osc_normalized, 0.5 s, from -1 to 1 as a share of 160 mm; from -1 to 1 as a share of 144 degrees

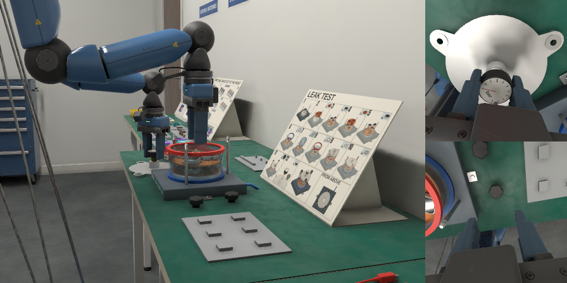R 444 -242 172, -1 0 -100, -5 -100 0, 51. L 419 143 53, 0 0 -100, 60 -80 0, 40. Base. Camera 146 -1206 342, 32 93 -18, 94 -33 1

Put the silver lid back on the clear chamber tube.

[0.000, 0.000, 0.000, 0.000, 0.000, 0.000, -0.08, -0.002, -0.004, 0.200, -0.001, -0.003, 0.004, 0.35, 0.000, 0.000, 0.000]
